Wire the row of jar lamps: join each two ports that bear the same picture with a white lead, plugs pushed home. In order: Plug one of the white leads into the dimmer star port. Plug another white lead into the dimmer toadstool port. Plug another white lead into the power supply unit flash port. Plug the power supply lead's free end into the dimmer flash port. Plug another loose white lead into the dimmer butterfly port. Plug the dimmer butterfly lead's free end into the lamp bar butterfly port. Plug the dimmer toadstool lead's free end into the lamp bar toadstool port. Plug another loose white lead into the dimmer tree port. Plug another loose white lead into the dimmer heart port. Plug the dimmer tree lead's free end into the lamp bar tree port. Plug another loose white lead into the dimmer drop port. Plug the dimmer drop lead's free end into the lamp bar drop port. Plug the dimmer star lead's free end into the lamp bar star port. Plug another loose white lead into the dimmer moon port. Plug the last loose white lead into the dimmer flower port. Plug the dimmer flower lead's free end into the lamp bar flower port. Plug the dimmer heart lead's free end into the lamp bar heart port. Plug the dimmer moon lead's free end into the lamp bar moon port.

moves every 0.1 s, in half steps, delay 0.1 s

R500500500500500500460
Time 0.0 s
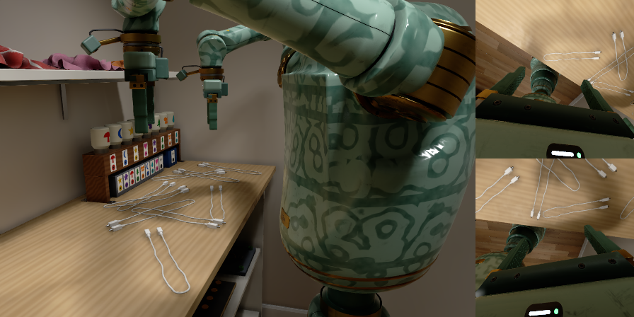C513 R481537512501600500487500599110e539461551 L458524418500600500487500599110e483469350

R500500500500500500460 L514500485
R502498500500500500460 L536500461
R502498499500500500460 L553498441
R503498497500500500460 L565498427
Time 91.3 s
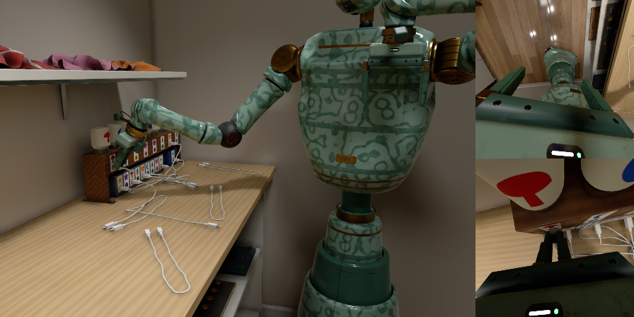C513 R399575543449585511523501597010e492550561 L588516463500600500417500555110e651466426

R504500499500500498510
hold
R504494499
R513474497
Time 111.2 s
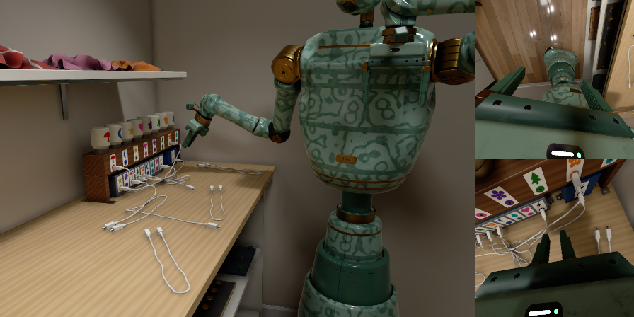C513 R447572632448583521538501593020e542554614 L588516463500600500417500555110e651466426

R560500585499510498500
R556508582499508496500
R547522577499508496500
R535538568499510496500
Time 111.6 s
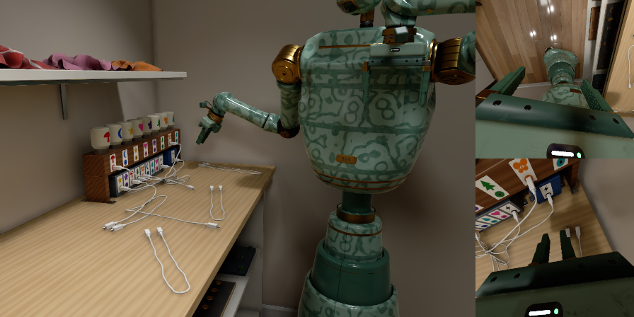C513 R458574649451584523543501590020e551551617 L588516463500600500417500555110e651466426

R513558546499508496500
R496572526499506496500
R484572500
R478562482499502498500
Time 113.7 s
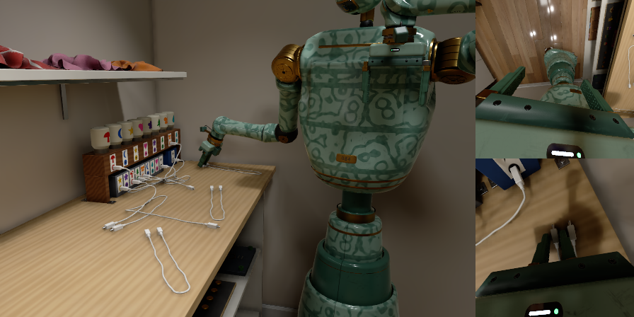C513 R456601654455586523547500589020e547555611 L588516463500600500417500555110e651466426

hold
hold
R500490500
R500472500
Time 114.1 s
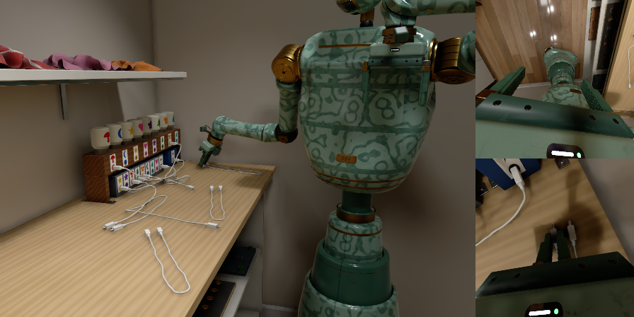C513 R456600654455586523547500589010e547555611 L588516463500600500417500555110e651466426

R498454489500498500500
R496444472500494500500
R489440454500492500500
R484438440500492500500
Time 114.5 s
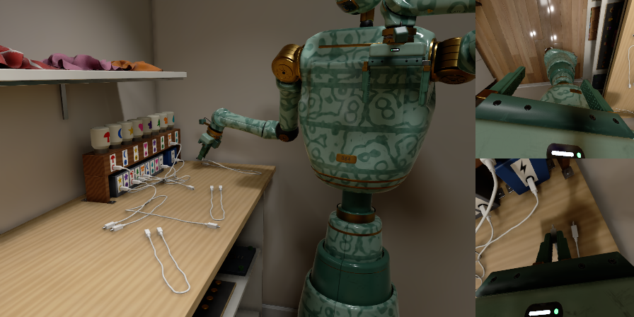C513 R456590650455586522544500590010e548554613 L588516463500600500417500555110e651466426

R473440432500490500500
R463444425500488500500e465502500
R447454421500488500500e447504497
R433466422500488500500
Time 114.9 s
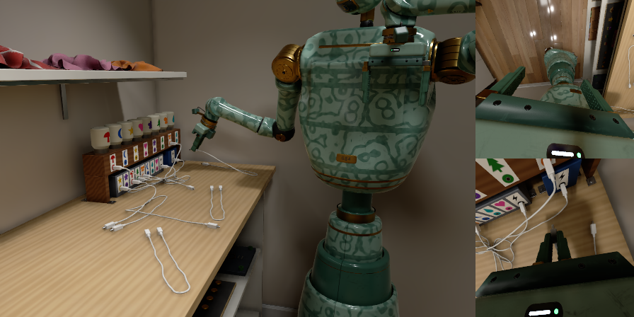C513 R449578634453586519537500593010e544554613 L588516463500600500417500555110e651466426

R421486425498486500500
R417504428498488501500
R423532442500488502500
R437566462500490502500
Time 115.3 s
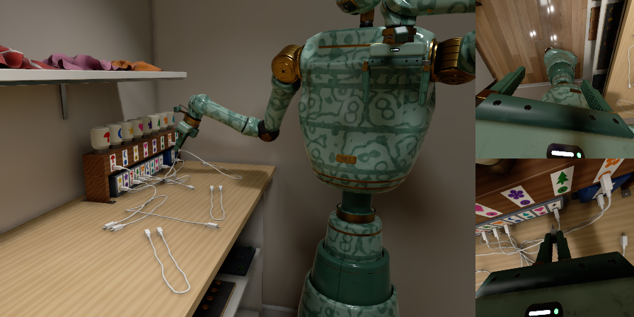C513 R431578618451586514528500596010e526554611 L588516463500600500417500555110e651466426

R454584485500492502500
R467586502500494502500
R481564510500496502500
R492532508
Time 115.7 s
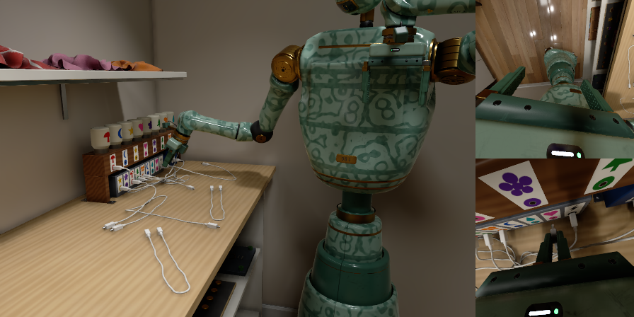C513 R423594616450586512523500597010e522555608 L588516463500600500417500555110e651466426

hold
hold
R502500500
R498500501
R493500504
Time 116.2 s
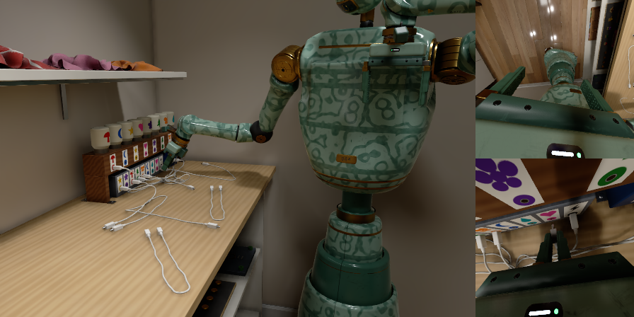C513 R422595617450586511523500597010e522555608 L588516463500600500417500555110e651466426

R488500505
R486500505
R485500504
R485500504
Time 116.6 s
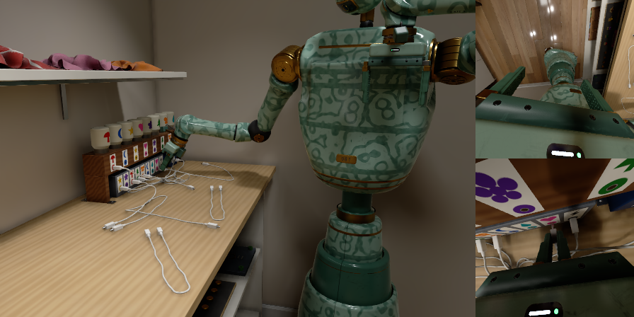C513 R420595618450586511523501597010e520554608 L588516463500600500417500555110e651466426

R483500504
R480502505501500502500
R480502505501500504500
R485502504
